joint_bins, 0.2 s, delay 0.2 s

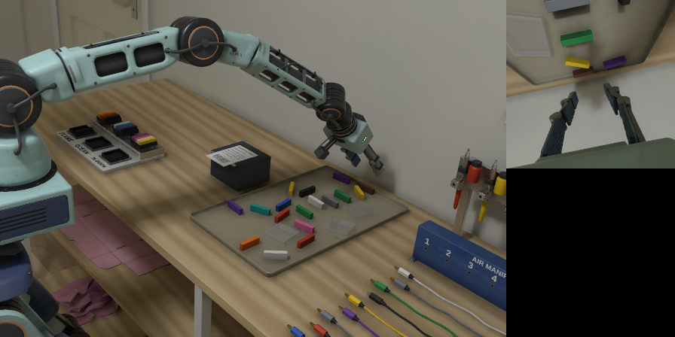R joints 5 74 -11 48 52 25 -55, 873 -82 844, 65 11 -75, -16 99 0, 60. Torso joints 368. Base. Camera -224 -1047 1533, 54 71 -45, 81 -58 6

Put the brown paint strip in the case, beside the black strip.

128 129 127 126 128 129 129 111 128 128 128 128
